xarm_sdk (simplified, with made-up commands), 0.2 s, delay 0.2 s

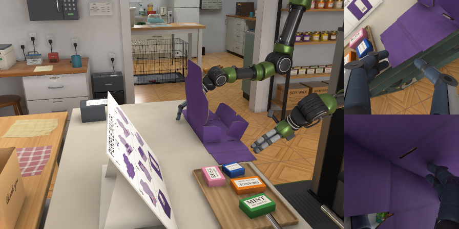R 659 -87 26, 41 47 -78, -76 65 0, 97, tips 0 -58 145, 12 57 147, -12 56 147. L 504 250 29, 80 -9 -59, -45 -74 -50, 50, tips 0 34 145, 12 -33 146, -12 -33 146. Base. Camera 1018 1158 545, -20 -91 -36, -98 22 -1
right.set_servo_cartesian([658.6, -86.9, 25.9, -179.7, 38.4, -130.4])
right.set_gripper_position(655)
right.move_thumb(0.0, -57.8, 145.2)
right.move_index(11.5, 56.6, 146.9)
right.move_middle(-11.5, 56.3, 146.6)
left.set_servo_cartesian([504.2, 250.3, 29.4, -139.8, -39.3, -59.3])
left.set_gripper_position(335)
left.move_thumb(0.0, 33.9, 145.2)
left.move_index(11.5, -32.8, 146.4)
left.move_middle(-11.5, -32.9, 146.4)
base.move(0.0, 0.0, 0.0)

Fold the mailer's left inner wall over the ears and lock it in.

right.set_servo_cartesian([656.5, -87.6, 10.0, -177.1, 37.9, -129.8])
right.set_gripper_position(644)
right.move_thumb(0.0, -58.0, 145.6)
right.move_index(11.5, 53.6, 147.9)
right.move_middle(-11.5, 56.0, 146.5)
left.set_servo_cartesian([506.0, 270.5, -6.5, -148.2, -47.0, -40.5])
left.set_gripper_position(337)
left.move_thumb(0.0, 33.4, 144.8)
left.move_index(11.5, -32.7, 146.3)
left.move_middle(-11.5, -33.0, 146.4)
base.move(0.0, -0.1, 0.0)
